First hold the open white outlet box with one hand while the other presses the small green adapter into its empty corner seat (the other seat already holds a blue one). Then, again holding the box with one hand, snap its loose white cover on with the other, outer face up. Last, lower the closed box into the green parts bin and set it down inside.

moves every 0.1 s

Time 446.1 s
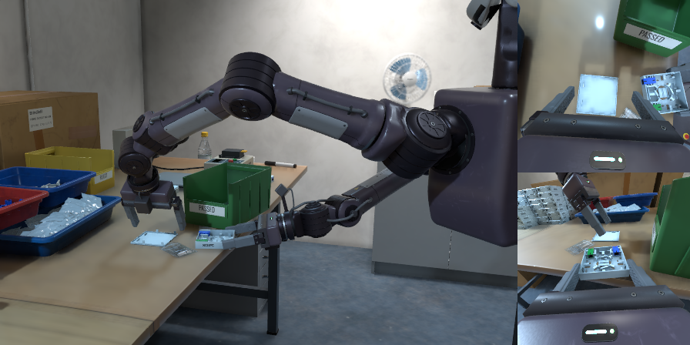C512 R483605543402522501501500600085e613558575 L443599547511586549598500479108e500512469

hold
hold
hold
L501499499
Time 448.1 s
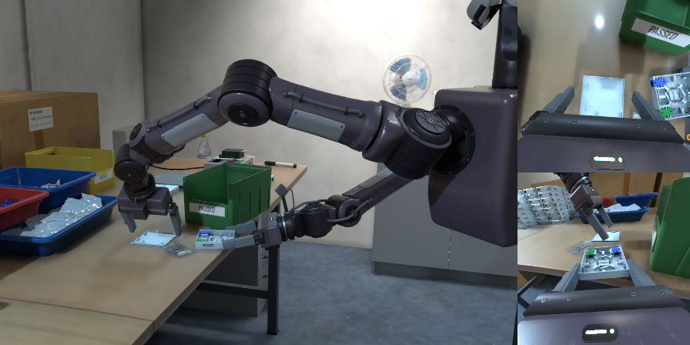C512 R483605543402522501501500600085e613558575 L441604549512586549598499478108e499515473

L502506502500499501500
L502503501
hold
hold
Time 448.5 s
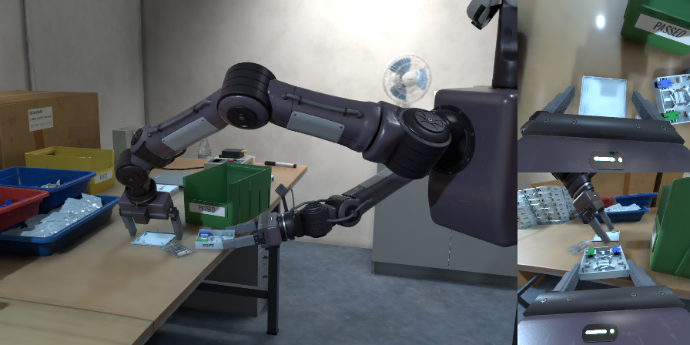C512 R483605543402522501501500600085e613558575 L441606550511586549598500479108e499516474

L502499499500500500475
hold
hold
hold
hold
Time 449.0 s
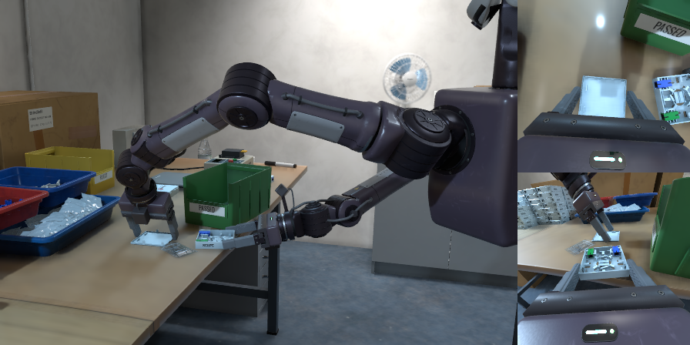C512 R483605543402522501501500600085e613558575 L441606550511586549598500479086e499516474

L501498500500500500496
hold
hold
hold
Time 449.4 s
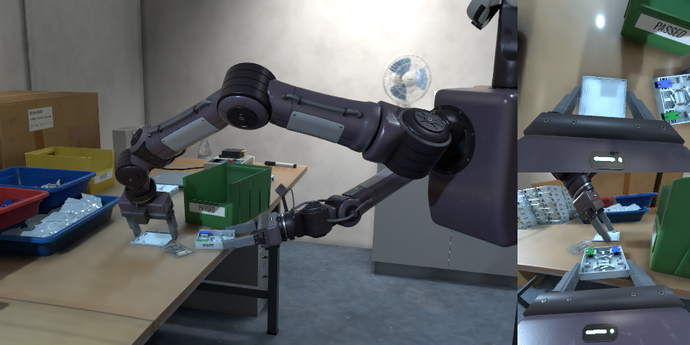C512 R483605543402522501501500600085e613558575 L441606550511586549598500479086e499516474

hold
hold
hold
L502498500
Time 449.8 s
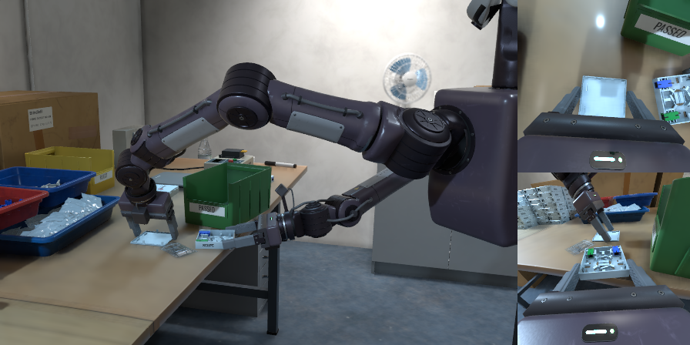C512 R483605543402522501501500600085e613558575 L441606550511586549598500479086e499516474

hold
hold
hold
R501499500500500500517
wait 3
